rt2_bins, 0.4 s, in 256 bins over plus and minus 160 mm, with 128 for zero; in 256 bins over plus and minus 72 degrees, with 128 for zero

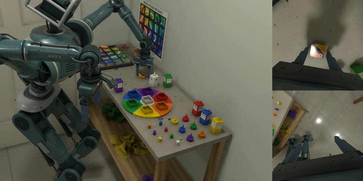R 361 -411 301, 0 0 -100, 0 -100 0, 110. L 407 400 27, -2 1 -100, 100 -7 -2, 60. Base. Camera 661 -1218 923, -15 84 -53, 97 22 7

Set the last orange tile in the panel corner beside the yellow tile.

0 128 128 128 128 128 128 0 128 128 125 128 128 128 162 128 128 128
